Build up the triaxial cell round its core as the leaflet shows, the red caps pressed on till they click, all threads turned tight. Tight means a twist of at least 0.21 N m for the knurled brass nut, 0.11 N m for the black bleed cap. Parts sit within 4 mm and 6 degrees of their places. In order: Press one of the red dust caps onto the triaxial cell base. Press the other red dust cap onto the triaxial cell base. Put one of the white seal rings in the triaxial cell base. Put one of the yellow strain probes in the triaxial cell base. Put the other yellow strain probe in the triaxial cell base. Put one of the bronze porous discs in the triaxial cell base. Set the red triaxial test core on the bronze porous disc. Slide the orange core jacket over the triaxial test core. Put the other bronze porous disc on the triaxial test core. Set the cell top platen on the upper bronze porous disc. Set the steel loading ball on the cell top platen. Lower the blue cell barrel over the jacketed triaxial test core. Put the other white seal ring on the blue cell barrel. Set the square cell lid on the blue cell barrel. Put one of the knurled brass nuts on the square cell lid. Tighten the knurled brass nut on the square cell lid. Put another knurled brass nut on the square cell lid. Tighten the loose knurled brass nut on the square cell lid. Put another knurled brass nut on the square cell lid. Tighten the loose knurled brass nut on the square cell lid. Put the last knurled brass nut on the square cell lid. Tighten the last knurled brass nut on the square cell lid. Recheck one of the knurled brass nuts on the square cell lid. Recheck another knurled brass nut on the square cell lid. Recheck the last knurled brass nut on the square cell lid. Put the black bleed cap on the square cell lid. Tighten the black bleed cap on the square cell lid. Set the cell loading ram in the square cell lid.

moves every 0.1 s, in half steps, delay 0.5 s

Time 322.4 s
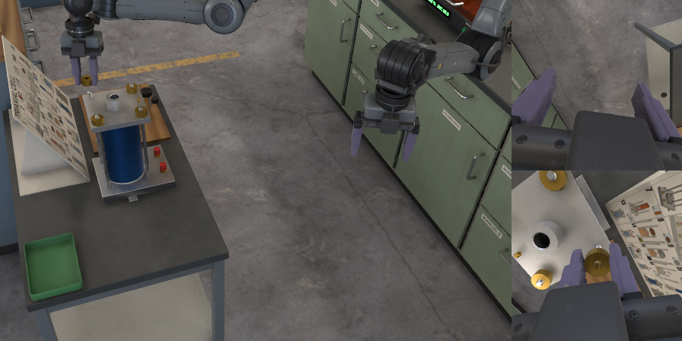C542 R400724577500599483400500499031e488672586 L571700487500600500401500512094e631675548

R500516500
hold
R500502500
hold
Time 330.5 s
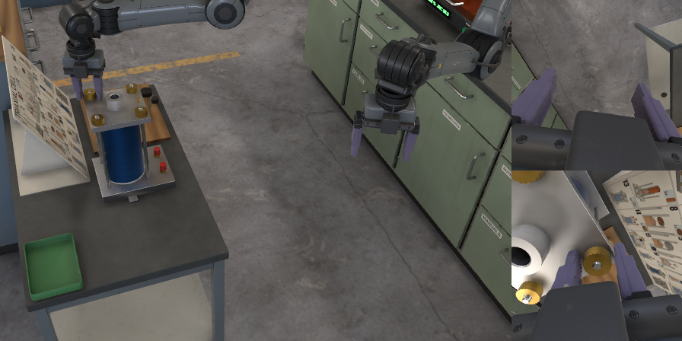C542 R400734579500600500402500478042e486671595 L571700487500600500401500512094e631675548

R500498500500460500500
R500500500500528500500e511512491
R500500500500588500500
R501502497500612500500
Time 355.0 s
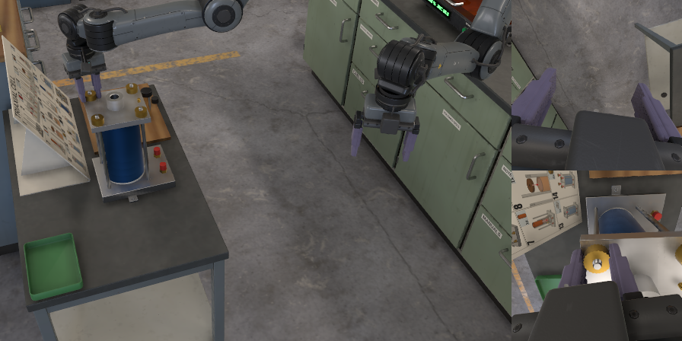C542 R400734579500600500588500548030e485669584 L571700488500600500401500512094e631675548

R499500498500560500500
R499500498500560500500
R500500500500552500500
R500500500500542500500
R500500500500526500500
hold
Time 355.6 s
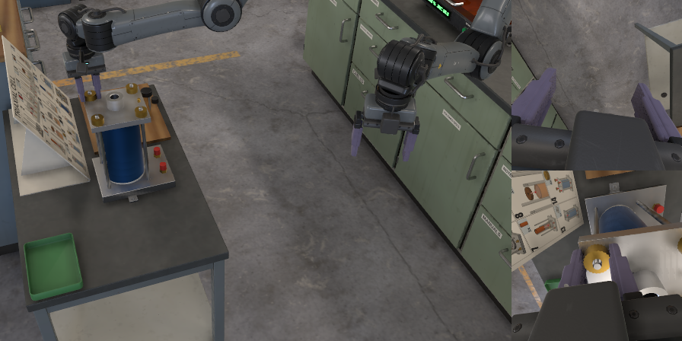C542 R400734579500600500594500533031e484668583 L571700488500600500401500511094e631675548

hold
R500500500500500500511
hold
hold
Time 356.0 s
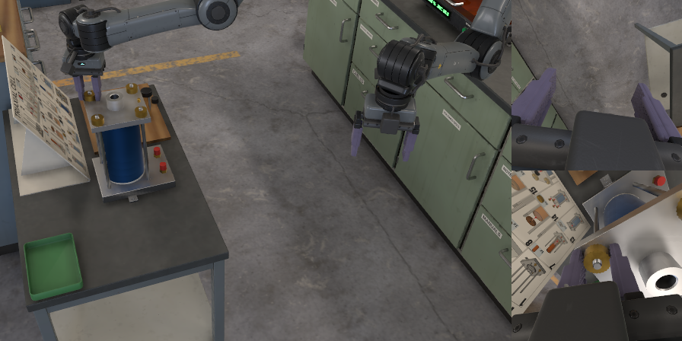C542 R400734579500600500600500494032e482666580 L571700488500600500401500512094e631675548

hold
hold
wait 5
R500500500500494500500
R500500500500456500500
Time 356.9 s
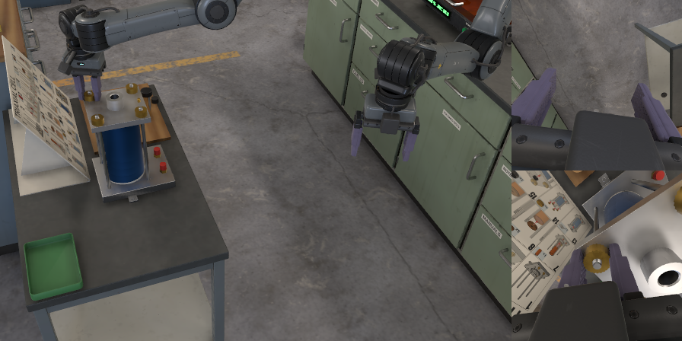C542 R400734579500600500600500492032e482666580 L571700488500600500401500512094e631675548

R500500500500416500500
R501500502500398500500
R500500500500394500500
R500500500500396500500
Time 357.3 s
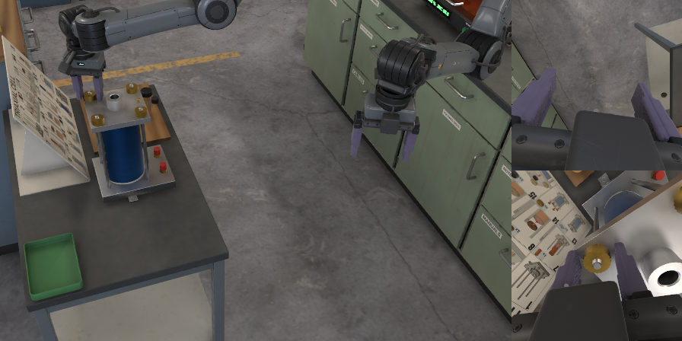C542 R400734579500600500600500494042e482666580 L571700488500600500401500512094e631675548

R500500500498396501500
R500500500498396501500
R500500500500396500500
R500500500500396500500
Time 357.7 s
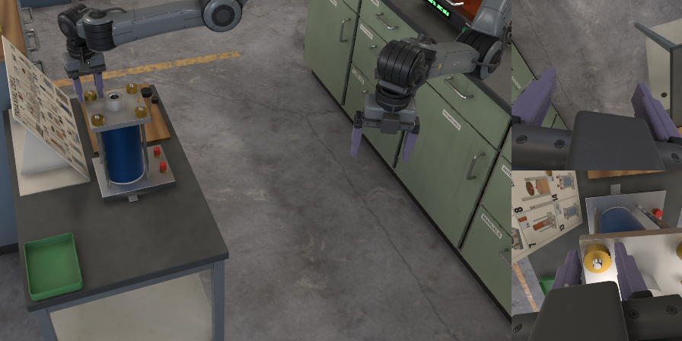C542 R400734579500600500579500562042e486670585 L571700488500600500401500512094e631675548

R498498501500396500500
R500500500500398500500
R500500500498396501500
R500500500498396501500
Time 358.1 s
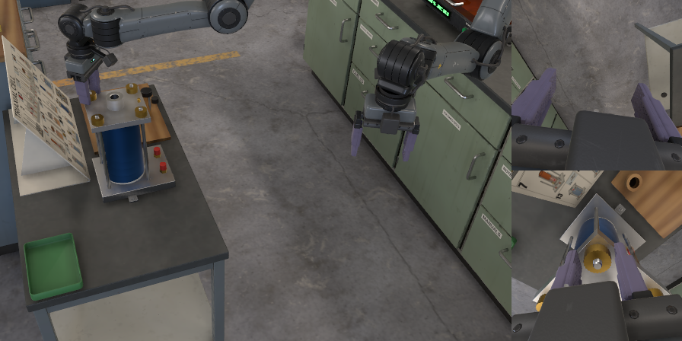C542 R400734579500600500520500598042e488672588 L571700488500600500401500512094e631675548

R500500500500400500477
R500500500500426500500
R500500500500454500500
R500500500500478500500
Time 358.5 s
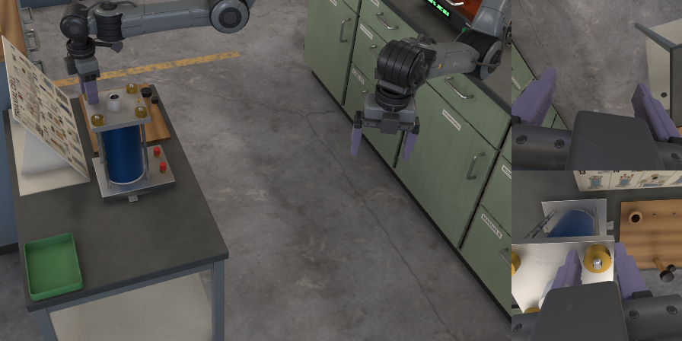C542 R400734579500600500443500582042e490673591 L571700488500600500401500512094e631675548

hold
hold
hold
hold
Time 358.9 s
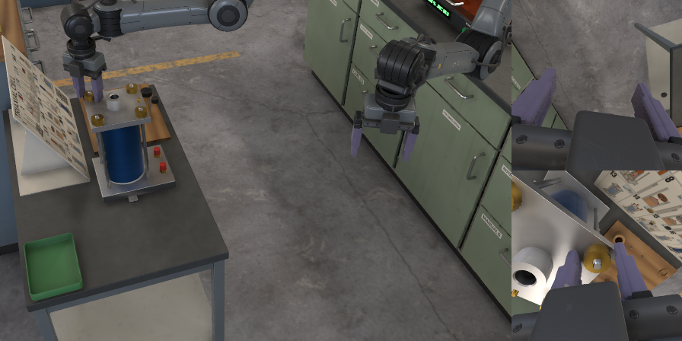C542 R400734579500600500404500528042e489673593 L571700488500600500401500512094e631675548

hold
R500500500499528498500
R500500500499556498500
R499500498500566500500
R500500500500474500500
hold
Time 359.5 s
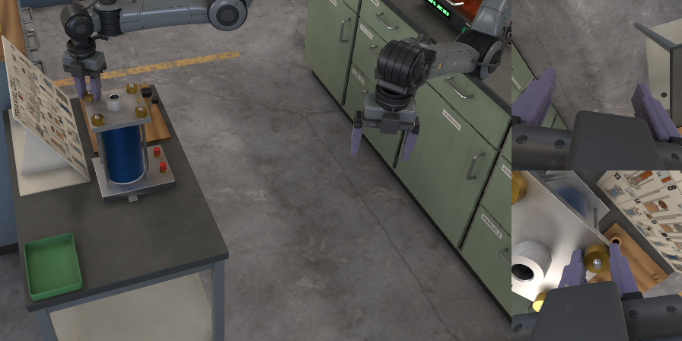C542 R400734579500600500403500525030e489673593 L571700488500600500401500512094e631675548

hold
hold
hold
R501500502500526500500
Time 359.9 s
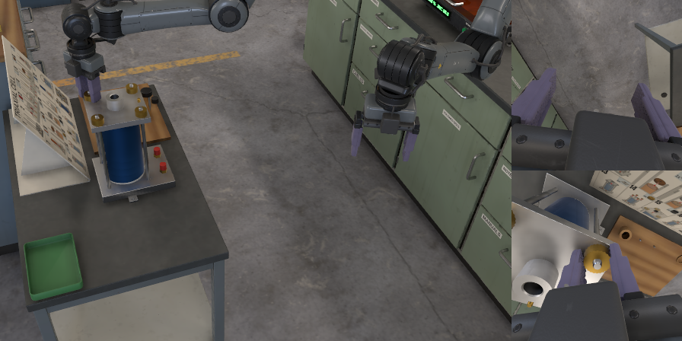C542 R400734579500600500409500542032e489673592 L571700487500600500401500512094e631675548

R501500502502552499500
R500500500502560499500
R500500500500556500500
R500500500501548502500
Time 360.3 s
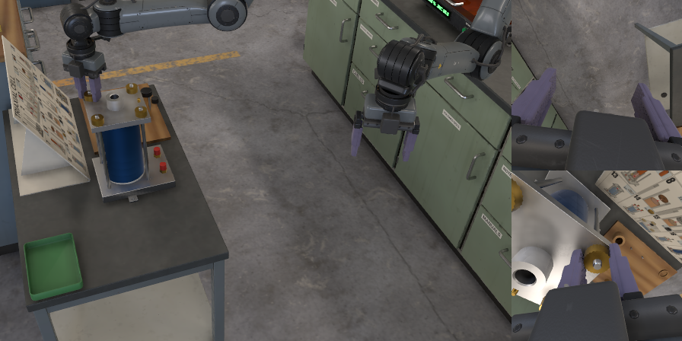C542 R400734579500600500406500534031e489673593 L571700487500600500401500512094e631675548

R500500500500538500500
R500500500500526500500
hold
hold
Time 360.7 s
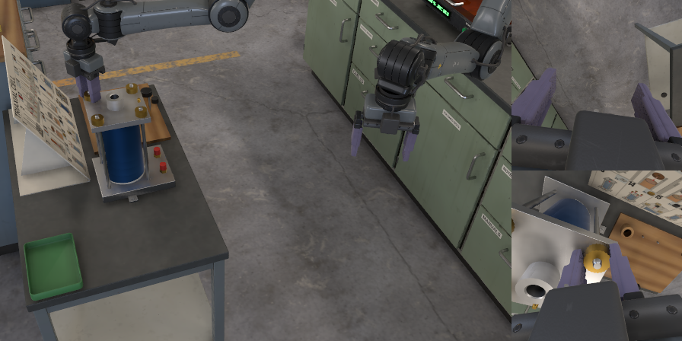C542 R400734579500600500423500564031e489673592 L571700488500600500401500512094e631675548

R500500500500502500510
R500500500500502500509
hold
hold
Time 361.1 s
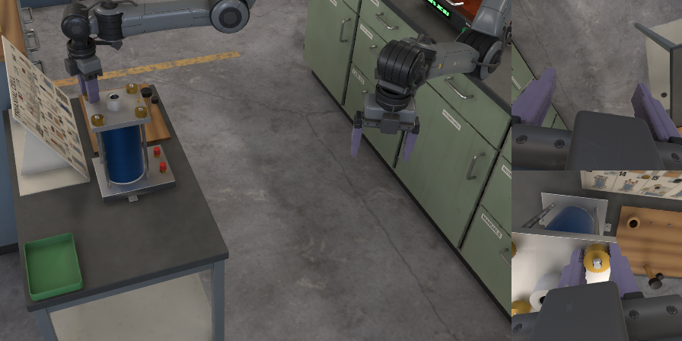C542 R400734579500600500440500580031e490674591 L571700488500600500401500512094e631675548

hold
hold
hold
hold
R500496500 L500496500
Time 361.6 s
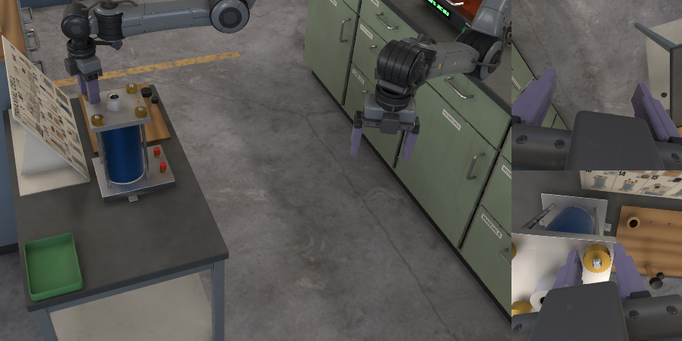C542 R400734579500600500441500580040e490674591 L571700488500600500401500512094e631675548

R500482500e499482498 L500482500e500484500
R500470500e497466499 L500470500e500468500
R497466499e498462501 L499468498e501464502
R500478500e498474501 L500478500e501476502
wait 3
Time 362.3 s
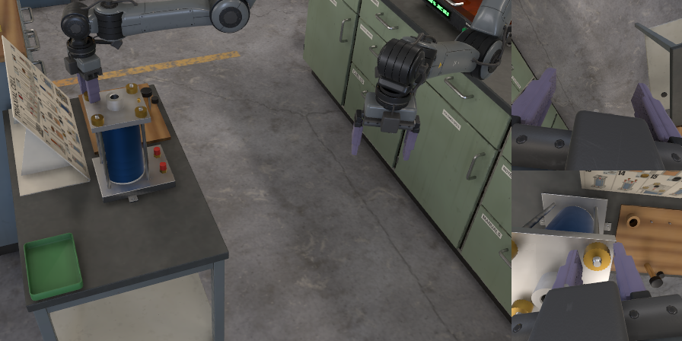C542 R400732579500600500441500581040e490672591 L571698488500600500401500512094e631674548

hold
R500498500
R501492502
R505476502
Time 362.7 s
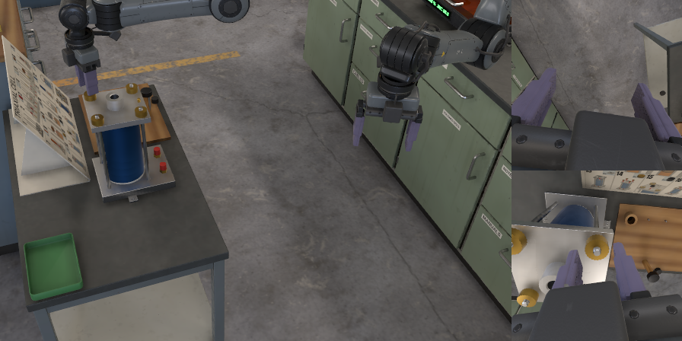C542 R400727579500600500441500581040e490667591 L571693487500600500401500512094e631668548

R518466506500500500503
R541472515
R565484524500500500504
R582496530
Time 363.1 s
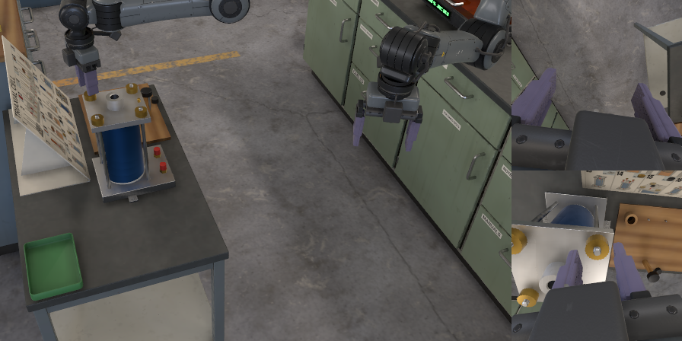C542 R400727579500600500441500581040e490667591 L571693487500600500401500512094e631668548

R585504531
R573512528
R554520520
R529528512
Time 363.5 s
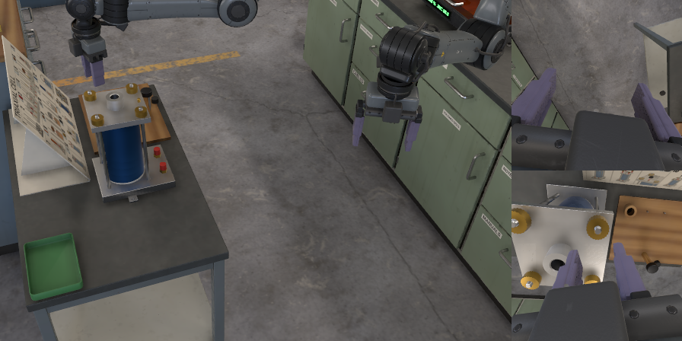C542 R409721582499600500441499581043e499672593 L571693487500600500401500512094e631668548

R511530506
hold
R500504500
hold
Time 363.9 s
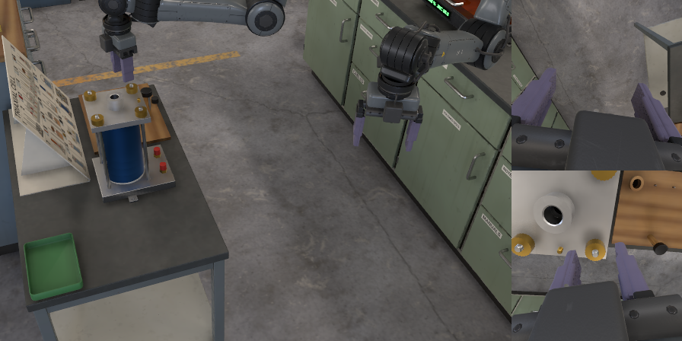C542 R424723588499600500441499581044e515678596 L571693487500600500401500512094e631668548

hold
R499516498
R499530498499500498475
R502532499
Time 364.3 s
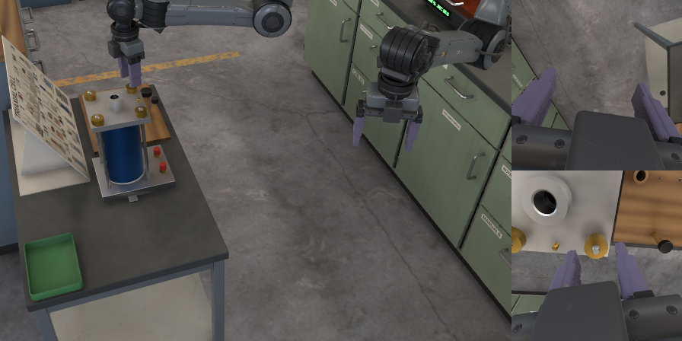C542 R426727589500600500441499581044e516678596 L571693487500600500401500512094e631668548

R500526500
R502516499
hold
hold
hold
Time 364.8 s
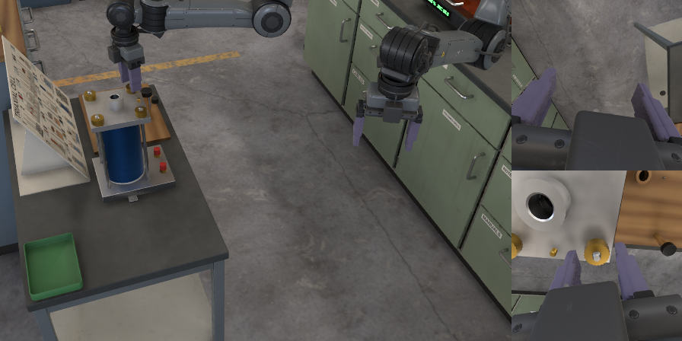C542 R426732588500600500441500581044e516678596 L571693487500600500401500512094e631668548

hold
R500504500500526500500
R500504500500554500500
R500502500500566500500
R500502500500564500500
R500502500500548500500
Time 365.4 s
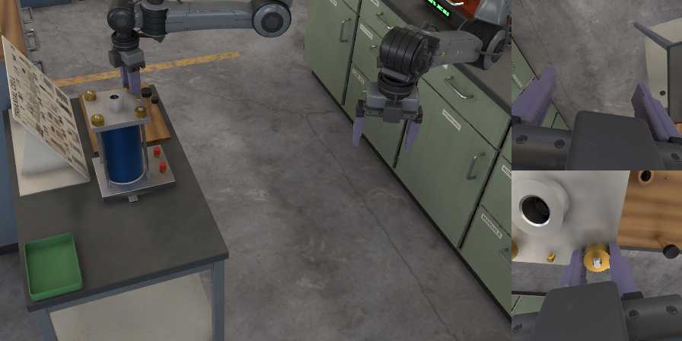C542 R426733588500600500441500581031e516678596 L571693487500600500401500512094e631668548

R502502499500530500500
R502502499500526500500
R502502499500524500500
R500500500499524498500
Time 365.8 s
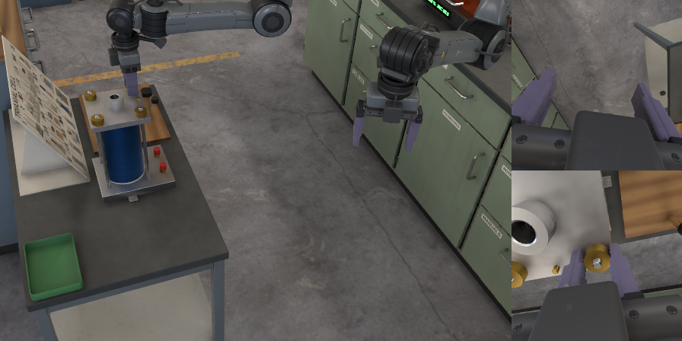C542 R426734588500600500480500598031e516678596 L571693487500600500401500512094e631668548

R500500500499524498500
R500500500500524500500
R500500500500522500500
R500500500500522500500
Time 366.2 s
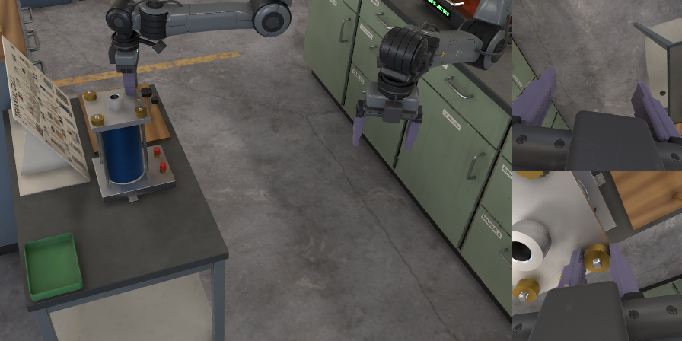C542 R426734588500600500499500600032e516678596 L571693487500600500401500512094e631668548

R500500500500522500500
R500500500500522500500
R500500500500526500500
R500500500500540500500
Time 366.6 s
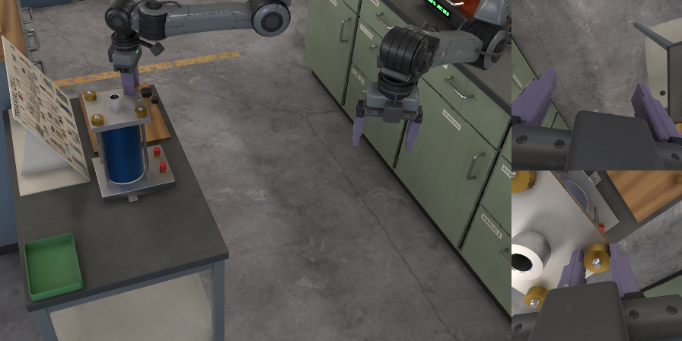C542 R426734588501600500516500599032e515678596 L571693487500600500401500512094e631668548

R500500500500554500500
R500500500502564499500
R500500500502564499500
R500500500500548500500
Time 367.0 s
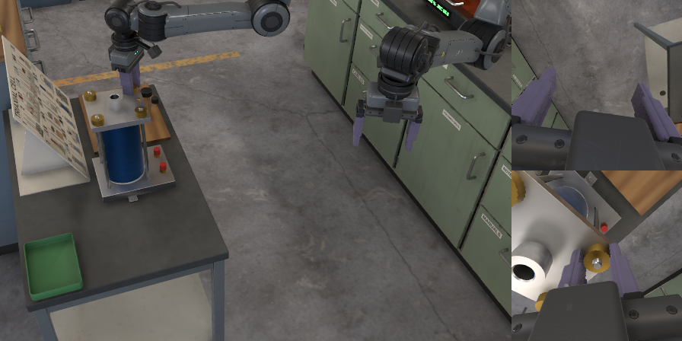C542 R426734588501600500530500595031e515678596 L571693487500600500401500512094e631668548

R500502500502530499500
R500502500502522499500
R500502500500522500500
R500502500500524500500
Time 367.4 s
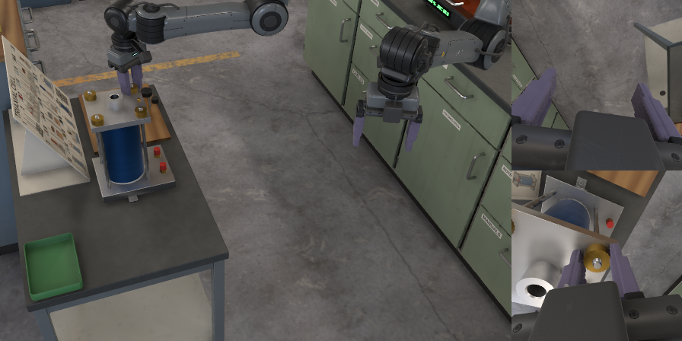C542 R426734588500600500570500571032e513678596 L571693487500600500401500512094e631668548

R500502500500524500500
R500502500500522500500
R500500500500522500500
R500500500500524500500
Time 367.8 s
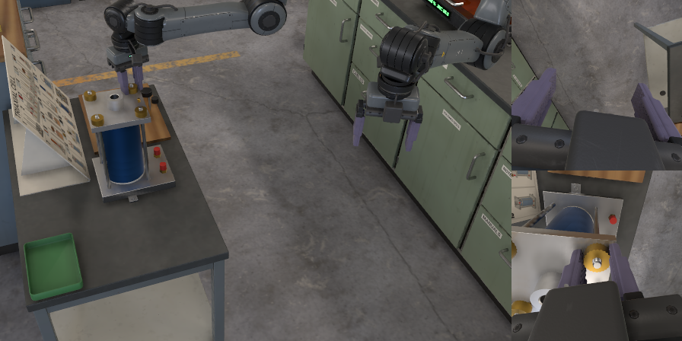C542 R426734588501600500581500558031e512677597 L571693487500600500401500512094e631668548

R500500500500524500500
R500500500500522500500
R500500500500520500500
R500500500500512500500
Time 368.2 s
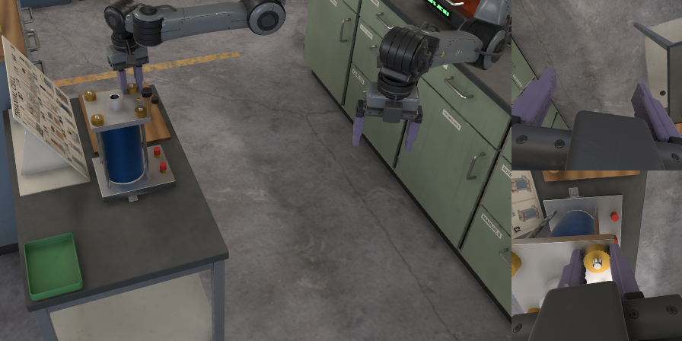C542 R426734588500600500591500542032e511677596 L571693487500600500401500512094e631668548

hold
R500502500500502500500
hold
R500500500500502500500
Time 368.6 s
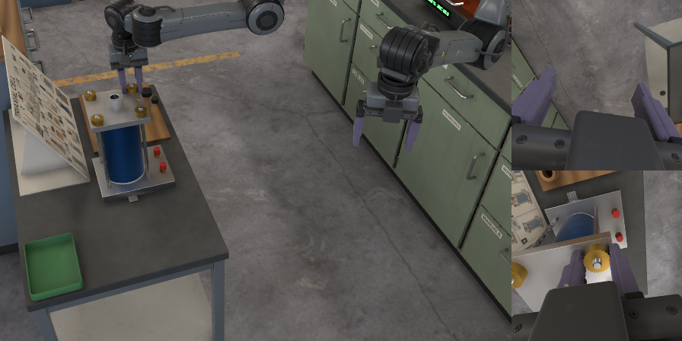C542 R426734588500600500596500527031e510677596 L571693487500600500401500512094e631668548

R500500500500512500500
R500500500500520500500
R500500500500514500500
R500502500502508499500
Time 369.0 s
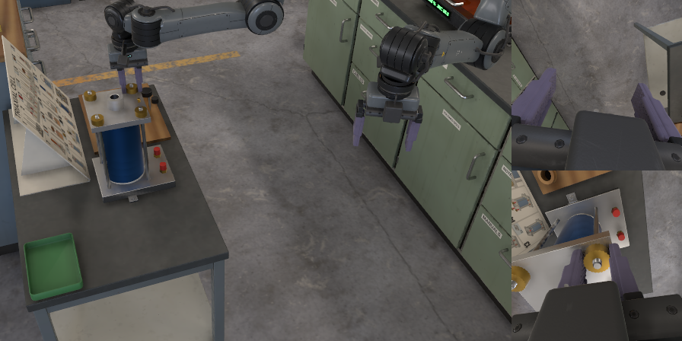C542 R426734588500600500597500525031e510677596 L571693487500600500401500512094e631668548

hold
hold
R500500500500514500500
R500500500500524500500
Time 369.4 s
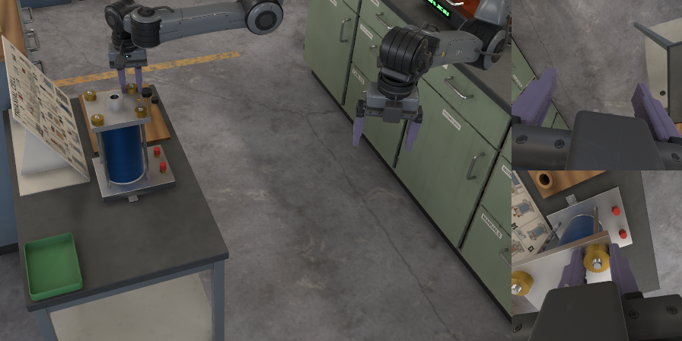C542 R426734588500600500599500517031e510677596 L571693487500600500401500512094e631668548

R500500500500520500500
hold
hold
R500502500500528500500
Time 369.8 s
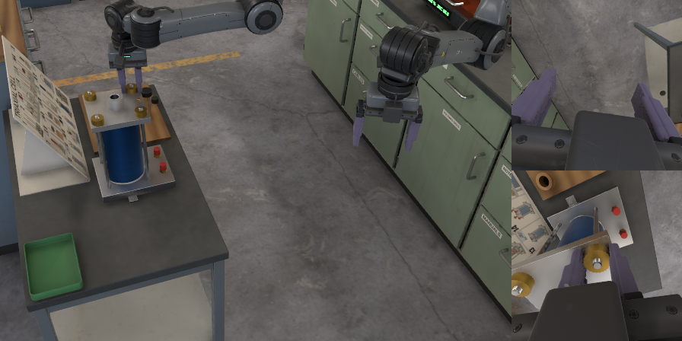C542 R426734588500600500599500515031e510677596 L571693487500600500401500512094e631668548

R500502500500552500500
R500500500500558500500
R500500500499556498500
R501500502500550500500
